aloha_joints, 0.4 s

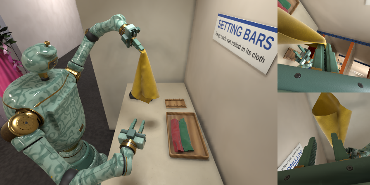R joints 43 20 -2 91 128 -88 -27, 566 -146 287, 27 96 3, -96 27 0, 31. L joints 155 30 -121 78 -52 54 59, 579 92 567, 60 -60 -53, 25 -49 83, 2. Torso joints 327. Base. Camera 616 -607 786, -8 82 -57, 100 5 -5
[2.709, 0.523, -2.110, 1.357, -0.912, 0.943, 1.024, 0.02, 0.749, 0.356, -0.041, 1.592, 2.241, -1.532, -0.476, 0.28, 0.327, 0.000, 0.000, 0.000]

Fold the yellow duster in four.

[2.709, 0.523, -2.111, 1.357, -0.912, 0.944, 1.025, 0.00, 0.749, 0.356, -0.042, 1.592, 2.240, -1.532, -0.476, 0.28, 0.327, 0.000, 0.000, 0.000]
